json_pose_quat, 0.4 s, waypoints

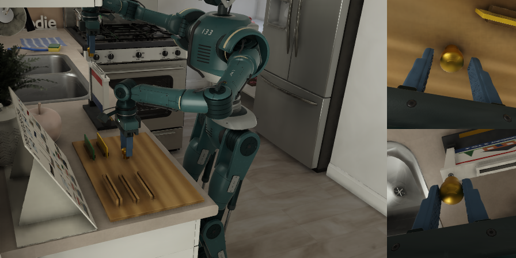R 469 -286 261, 1 0 -100, 1 100 0, 29. L 481 218 43, -1 -1 -100, -1 -100 1, 46. Base. Camera 880 1464 696, -42 -81 -40, -90 44 6
{"right": {"position": [0.469, -0.286, 0.261], "rotation": [0.004, 0.003, 1.000, -0.002], "gripper": 0.029}, "left": {"position": [0.481, 0.218, 0.043], "rotation": [0.004, 1.000, -0.004, -0.003], "gripper": 0.046}, "base": [0.000, 0.000, 0.000]}

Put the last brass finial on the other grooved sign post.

{"right": {"gripper": 0.024}, "left": {"position": [0.481, 0.219, 0.038], "rotation": [0.004, 1.000, -0.003, -0.002], "gripper": 0.026}}
